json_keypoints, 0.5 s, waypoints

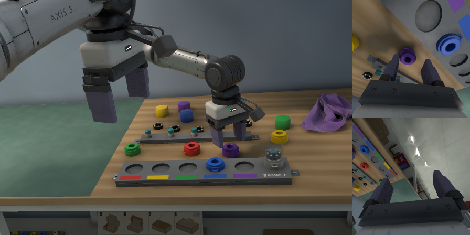R 446 50 292, 0 0 -100, 0 -100 0, 94. L 507 393 55, 0 0 -100, -65 -76 0, 54. Base. Camera 772 -411 500, -41 82 -41, 91 40 -11
{"right": {"points": [446.2, 49.9, 412.5, 446.2, 106.9, 292.5, 446.1, -7.1, 292.4]}, "left": {"points": [506.7, 393.5, 174.8, 482.8, 365.4, 54.8, 530.7, 421.5, 54.8]}, "base": [0.0, 0.0, 0.000]}

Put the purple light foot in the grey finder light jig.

{"right": {"points": [446.2, 49.7, 412.5, 446.1, 106.6, 292.4, 446.1, -7.4, 292.5]}, "left": {"points": [508.2, 403.2, 162.3, 484.7, 374.7, 42.3, 531.7, 431.6, 42.3]}}
